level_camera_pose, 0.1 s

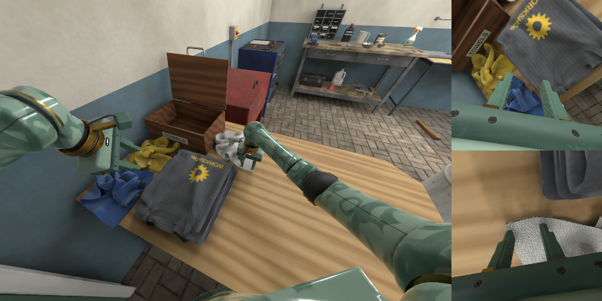R 106 567 464, -2 100 1, -93 -3 36, 40. L -248 304 274, 16 88 44, 19 41 -89, 44. Base. Head -12 45. Camera 1384, 0 71 71, 100 0 0
R527642366498600501407497536040 L438576319516588544519541411044 B500500500 E500500

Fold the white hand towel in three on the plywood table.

R526642366498600501407497536033
